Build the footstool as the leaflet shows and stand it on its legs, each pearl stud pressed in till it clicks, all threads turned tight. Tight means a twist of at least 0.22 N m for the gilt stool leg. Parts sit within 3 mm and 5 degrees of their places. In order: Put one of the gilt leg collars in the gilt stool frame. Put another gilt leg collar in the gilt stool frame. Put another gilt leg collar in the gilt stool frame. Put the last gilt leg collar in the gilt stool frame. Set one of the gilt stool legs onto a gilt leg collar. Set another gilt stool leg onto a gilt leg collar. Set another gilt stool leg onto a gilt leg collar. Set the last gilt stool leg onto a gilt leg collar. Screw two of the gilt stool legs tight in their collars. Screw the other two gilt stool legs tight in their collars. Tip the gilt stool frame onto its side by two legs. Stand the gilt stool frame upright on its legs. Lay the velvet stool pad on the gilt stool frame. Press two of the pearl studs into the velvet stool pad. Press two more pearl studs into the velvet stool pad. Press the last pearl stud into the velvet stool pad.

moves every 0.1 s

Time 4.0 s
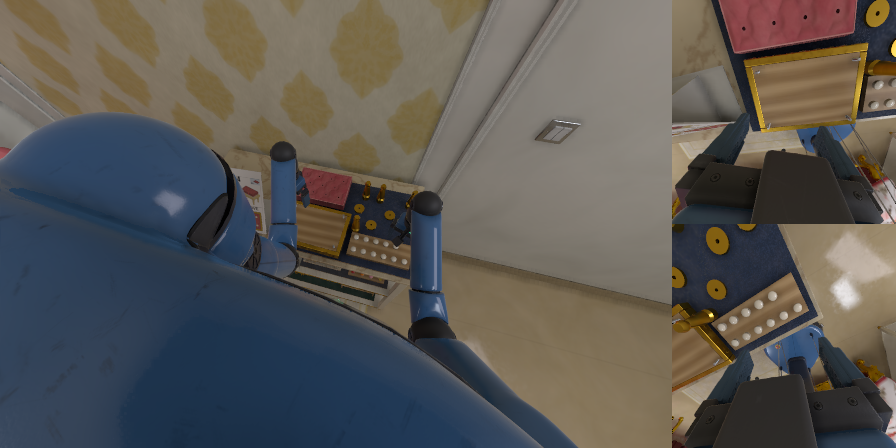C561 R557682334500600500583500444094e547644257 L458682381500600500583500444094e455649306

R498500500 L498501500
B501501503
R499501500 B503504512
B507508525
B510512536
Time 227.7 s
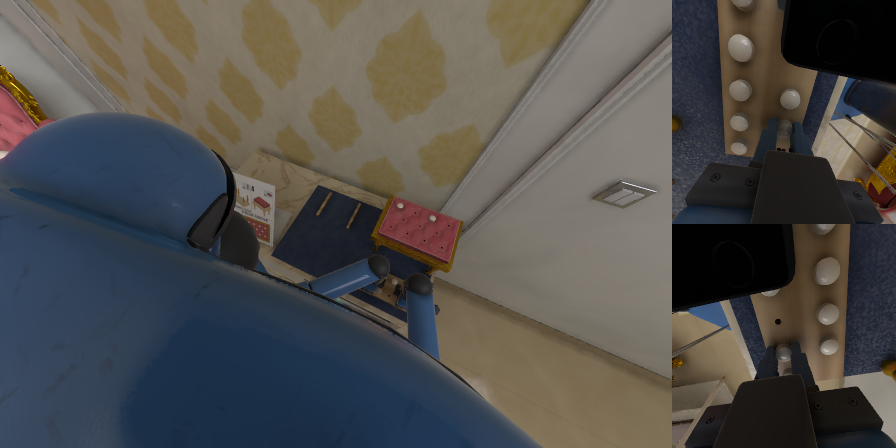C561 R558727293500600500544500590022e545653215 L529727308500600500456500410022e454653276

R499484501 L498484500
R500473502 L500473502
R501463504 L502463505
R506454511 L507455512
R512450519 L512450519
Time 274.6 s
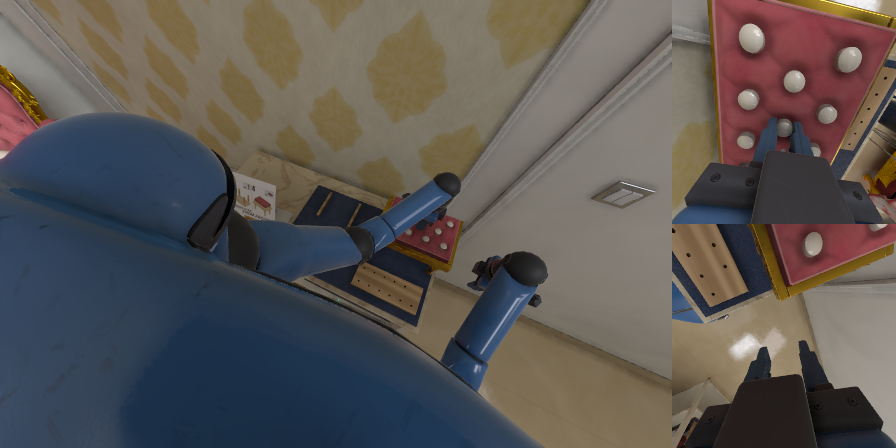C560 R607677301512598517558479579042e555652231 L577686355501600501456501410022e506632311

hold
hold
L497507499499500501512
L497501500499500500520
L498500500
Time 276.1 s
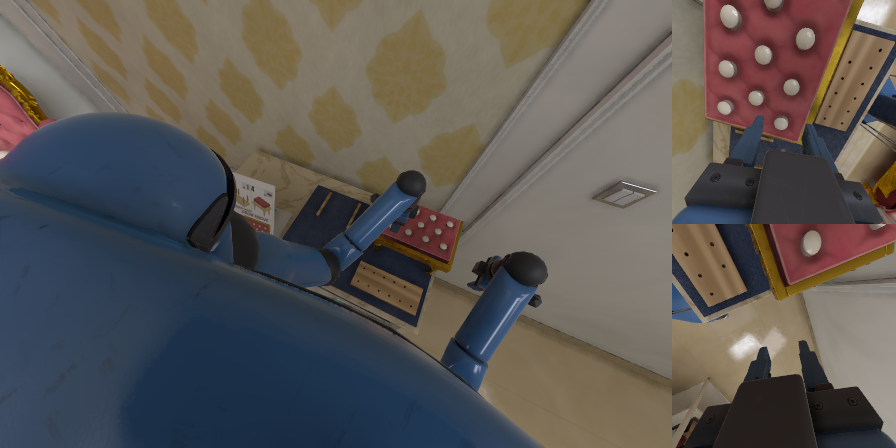C561 R607677300513598517558479579042e555652230 L548676350508599508463510408056e485646300

L437504493504494496500
L439504493504494496500
L441504493503495496500
L450504494503496497500
L462503496
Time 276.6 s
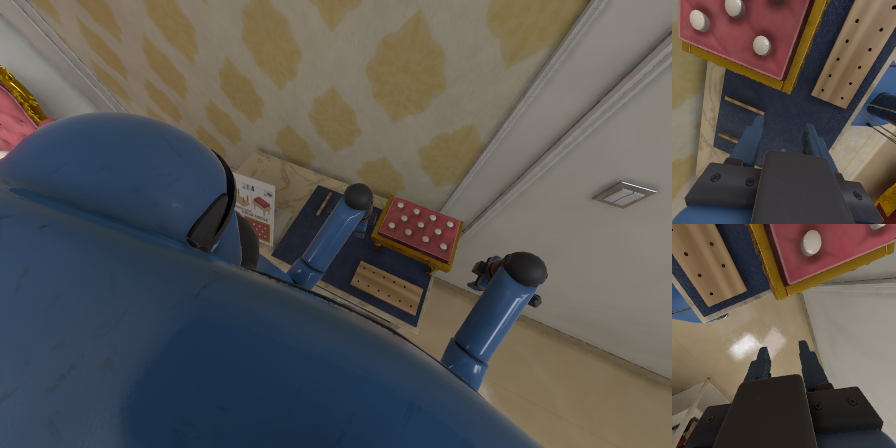C561 R607677300513598517558479579042e554652230 L519677346514598515473519406056e461653283

L478503498501499500500
L491502500
hold
hold
hold
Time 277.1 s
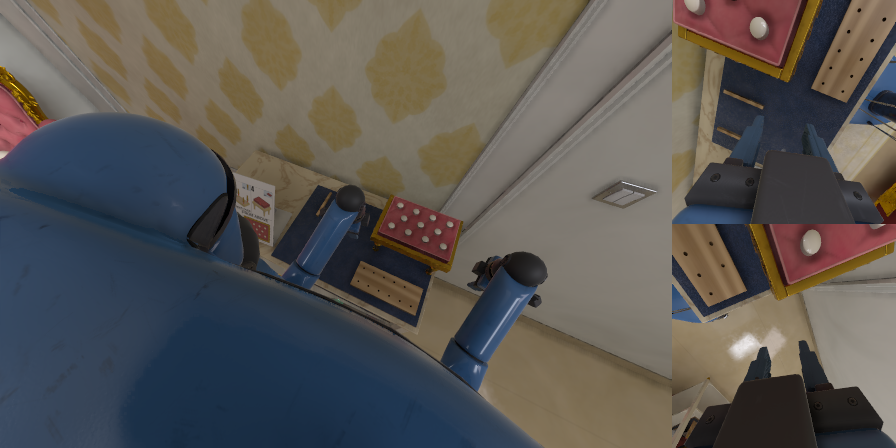C561 R607678300513598517558479579042e554652230 L515677346513598516473519406056e458653279

hold
hold
hold
R498500501 L498502501
hold
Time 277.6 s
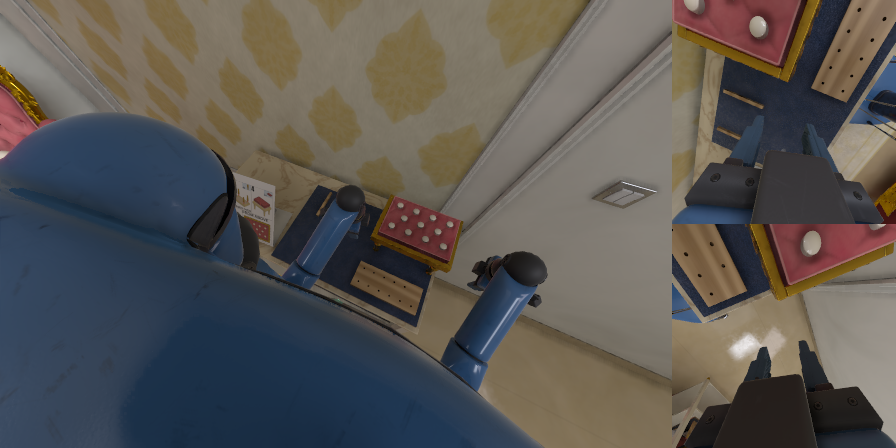C561 R607677300513598517558479579042e554652230 L515677346513598516473519406056e458653280

hold
hold
hold
hold
hold
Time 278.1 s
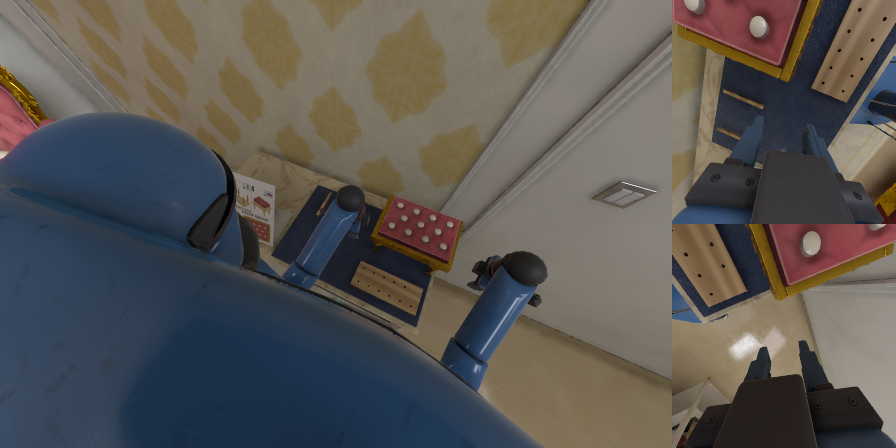C561 R607677300513598517558479579042e554652230 L515677346513598516473519406056e458653280

hold
hold
hold
hold
hold
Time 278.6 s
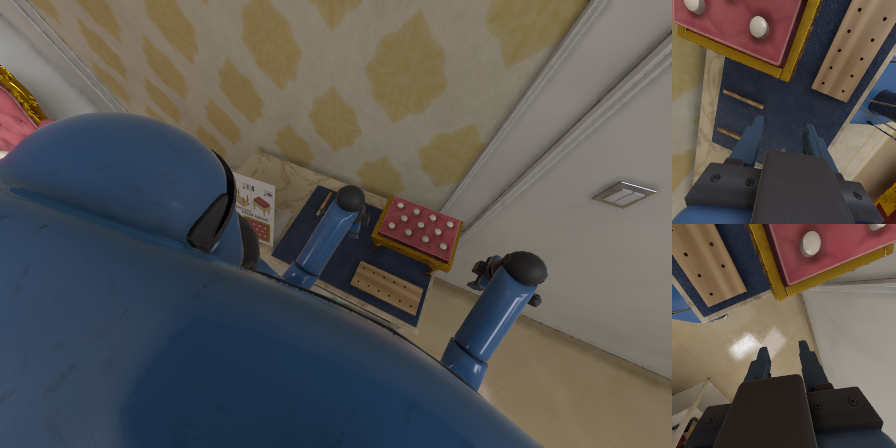C561 R607677300513598517558479579042e554652230 L515677346513598516473519406056e458653280

done
